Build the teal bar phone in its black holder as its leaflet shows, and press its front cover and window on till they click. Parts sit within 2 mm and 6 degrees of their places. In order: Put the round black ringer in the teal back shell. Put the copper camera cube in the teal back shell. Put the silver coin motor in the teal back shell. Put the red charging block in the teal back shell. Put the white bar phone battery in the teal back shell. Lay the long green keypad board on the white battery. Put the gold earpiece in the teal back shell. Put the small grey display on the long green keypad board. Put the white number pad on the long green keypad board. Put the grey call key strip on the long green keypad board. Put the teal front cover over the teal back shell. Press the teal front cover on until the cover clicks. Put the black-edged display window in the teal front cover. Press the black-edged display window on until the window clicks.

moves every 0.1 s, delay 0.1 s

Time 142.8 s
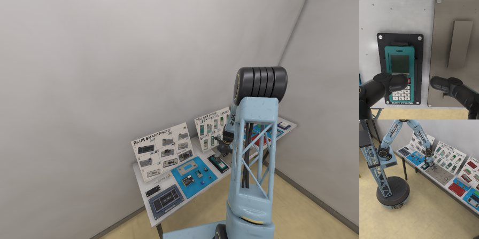C534 R586694404499600502587500550035t500470657i530619662m500528661r470624657e560531339

R545497526504503502500
R545497526504503501500
R545498526504503501500
R544499526504503501500
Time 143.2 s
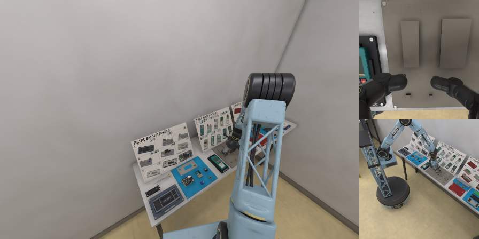C534 R604693415497600507589500546036t500469658i530619662m500529661r470624657e572536342

R544500526504503501500e531515507
R544500526504503501500e530517507
R545501525504503501500e529518507
R544502525504503501500
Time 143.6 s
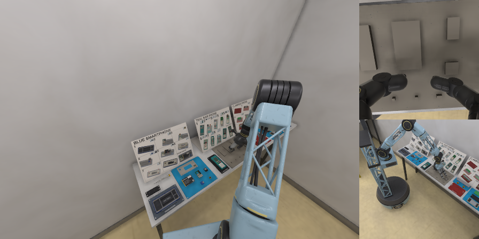C534 R622693425495599512591499542036t500469658i530619662m500529661r470624657e583543346

R544501526504503501500
R544502526504503501500
R542503524504503501500
R537504522504502501500
